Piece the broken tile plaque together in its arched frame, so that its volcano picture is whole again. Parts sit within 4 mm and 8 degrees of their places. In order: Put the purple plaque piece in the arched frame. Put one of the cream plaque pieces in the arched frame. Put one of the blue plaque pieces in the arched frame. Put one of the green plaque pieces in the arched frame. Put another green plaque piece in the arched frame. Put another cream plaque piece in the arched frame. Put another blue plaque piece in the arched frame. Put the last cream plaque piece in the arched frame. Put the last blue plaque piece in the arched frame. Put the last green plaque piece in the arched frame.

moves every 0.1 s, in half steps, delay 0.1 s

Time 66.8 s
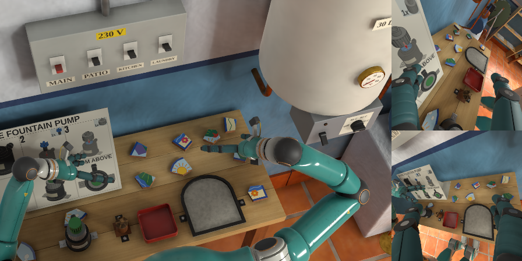C557 R547862474442566548581539544126t500425646i512574647m488574647e637872444 L453899472572559536564462433126t500575645i512426647m488426647e394911394

hold
R501490498e505486491 L500490500e493482496
R502470494502500501500e512460477 L501468498502500501500e484450486
R501450492504500501500e515438467 L501448498504500501500e483424480
R500446494504500501500e514432465 L501444496504500501500e489418477
R501450498e509436465 L501450498e494422479
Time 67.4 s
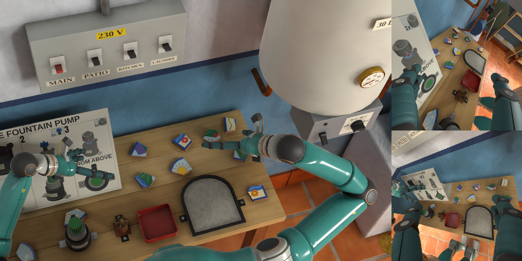C557 R547854472442565549581538545126t500425646i512574647m488574647e639864440 L453890472572558538564464432126t500575645i512426647m488426647e391901392

R501464503e506448470 L500466500498500499500e502434480
R499484508496500499500e503462472 L499486502496500499500e509448478
R497508509494500498500e502482482 L499510504494500498500e507472485
R497514508 L499516504e502492494
hold
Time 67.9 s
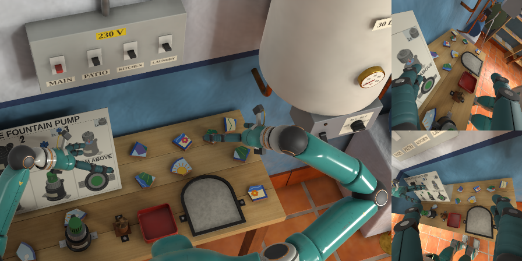C557 R547849473442566548581539544126t500425646i512574647m488574647e640851432 L453885472572559536564462433126t500575645i512426647m488426647e392885386

R500492500 L500492500
hold
Rt500504500i500496500m500496500 L503496499t500496500i500504500m500504500
R502500507501502498500t500512500i500488500m500488500 L509498497501498503500t500488500i500512500m500512500
R504506520501504496500 L519498494504494508500t500488500i500512500m500512500
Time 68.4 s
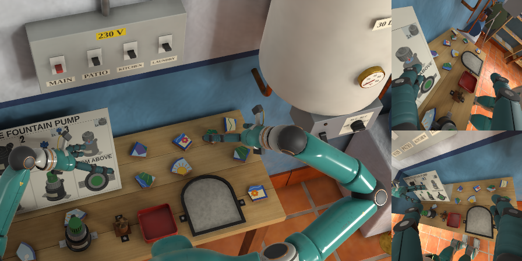C557 R547849474442566548581538544126t500427646i512571647m488571647e640852433 L453885472572559537564462433126t500573646i512428647m488428647e391885386

R508528539504508493500t500510499i500489499m500489499 L538498487506488515500t500490500i500511500m500511500
R512552554506512489500t500507499i500490499m500490499 L557498479508484521500t500493500i500511500m500511500
R515574570507514485500t500506500i500489500m500489500 L574500474510478528500t500494500i500511500m500511500
R517586577508516484500t500506500i500488500m500488500 L583510471509476530500t500494500i500511500m500511500
R517594582508516482500t500506500i500487500m500487500 L578538473510476528500t500494500i500509500m500509500
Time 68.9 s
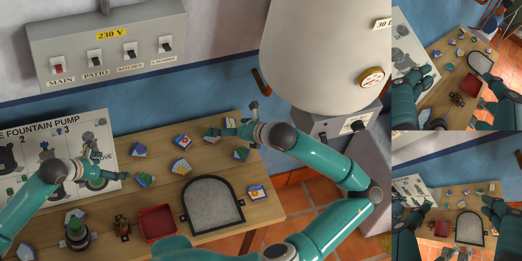C557 R550862488454569556588528538094t500442645i512553646m488553646e639855434 L467886468553568550579481442094t500558646i512447647m488447647e390881388

R515592581508516482500t500508500i500489500m500489500 L566568478507480523500t500493500i500504500m500504500
R514592580508516484500t500508500i500495500m500495500 L549592485504484518500t500492500i500503500m500503500
R514592578508516484500t500509500i500497500m500497500 L533604490503490511500t500501500i500502500m500502500
R516594579506516483500t500509500 L519614494502494507500t500493500i500510499m500510499
R516592579506516483500t500500501i500496500m500496500 L512614496501496504500t500497500i500501500m500501500
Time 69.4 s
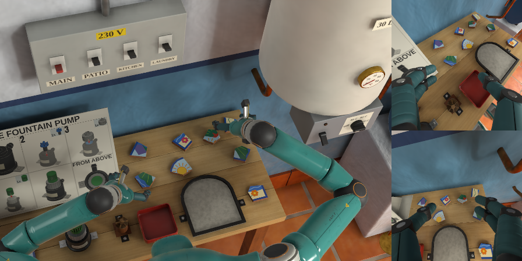C557 R554888511474571565596511526071t500453645i512542646m488542646e633866439 L482910463532574559589498454080t500551646i512454647m488454647e399889396

R514590578506516483500t500508500i500489499m500490499 L507600498i500502500m500502500
R515586576503514484500t500503500i500498500m500498500 L503580499t500499499i500496500m500496500
R515586575503512484500t500513498i500493499m500493499 L500556500
R515588575503512484500t500500499i500505501m500505501 L500536500
R516592579503514484500t500498500 L500518500
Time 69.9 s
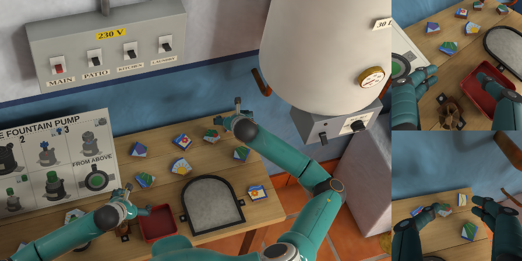C557 R559914532494572569599495513055t500463645i512535646m488535646e622877446 L483932463530574560589500455074t500546645i512455646m488455646e402902389

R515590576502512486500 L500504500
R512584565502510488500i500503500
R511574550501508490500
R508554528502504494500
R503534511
